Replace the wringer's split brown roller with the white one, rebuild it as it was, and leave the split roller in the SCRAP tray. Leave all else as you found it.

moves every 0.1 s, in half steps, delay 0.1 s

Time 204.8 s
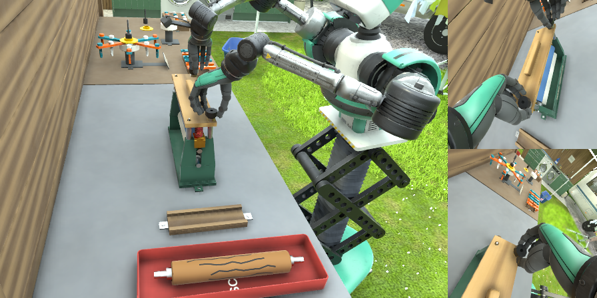C534 R486609528500600501490499599023t510529624i521567625m504567625r487564622l472565610e542553569 L503608457500600500587500450032t516475625i522428626m504428626r487433622l472432609e595573403

L498500502500490498500i500501499m500501499r500503500l500502500
L500500502500510500500t500491498i500503499m500502499l500502500e500496502
R495498503 L500502500498550500500t501485496i500506498m500503499e492510500
L500502498498588498500t502483495i500508498m500505499e472536509
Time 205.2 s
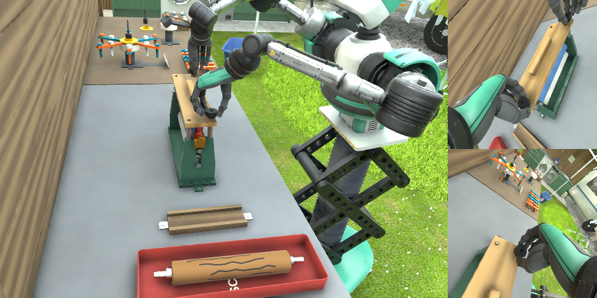C534 R486609528500600501490499599023t510529624i521568625m504567625r487564622l472565610e542553569 L503608457500600500591500459026t515473625i521432625m504432625r487437622l473435609e596571403

L500500498500610498500
L498502498500618498500t500485495i499509498m501506498l500501500
L498500500500622500500t498486496i499509498
L500500500500614500500t497488496e416502573
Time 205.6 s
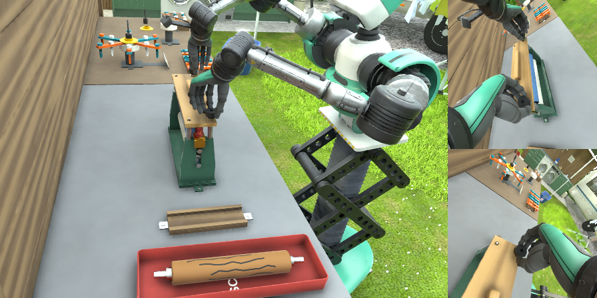C534 R486609528500600501490499599023t510529624i520568625m504567625r487564622l472565610e542553569 L503608456501600499543499410023t518470624i521432625m503432625r487438622l473435609e587578407

L498500500502574500500t495487496
L498500502500530500500t494487496
Lt492487496
hold
